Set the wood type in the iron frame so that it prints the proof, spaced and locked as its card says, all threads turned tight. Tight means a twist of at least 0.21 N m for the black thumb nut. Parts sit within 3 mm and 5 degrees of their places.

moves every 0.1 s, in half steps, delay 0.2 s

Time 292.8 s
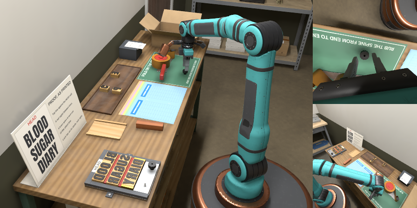C535 R542726667500600500514500401042

R501514498500470500500
R501522498500472500500
R503526499500484500500
R503520499
R503514499
R501506498
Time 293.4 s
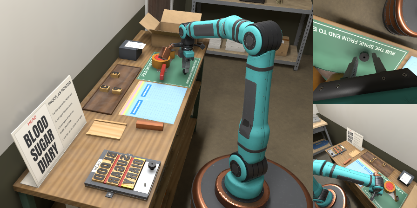C535 R542729667500600500527500404042

hold
R501500498
R503498499500500500476
hold
hold
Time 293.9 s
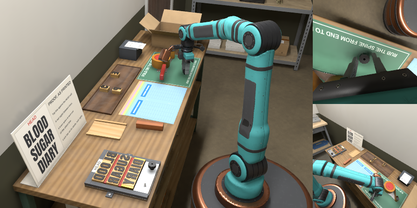C535 R542731667500600500528500404042

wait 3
R502488496
R502480496
R501466498
R502458496
R497440480500492500500
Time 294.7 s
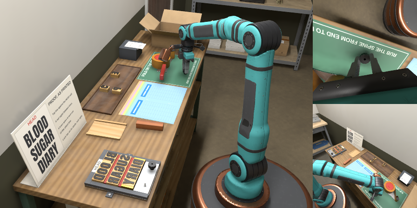C535 R542730667500600500528500404028

R491428452500484500500
R480428411500470500500
R472440375500460500500
R466460352499452502500
R464474342499448502500
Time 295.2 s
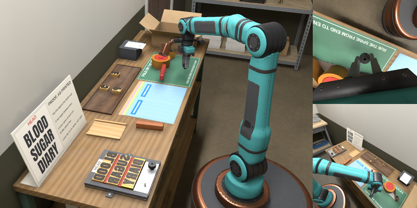C535 R541719661500600500535500406028

R463486340497446501500
R464490338497446501500
R462492337497446501500
R462494337497446501500
R462494337497446501500
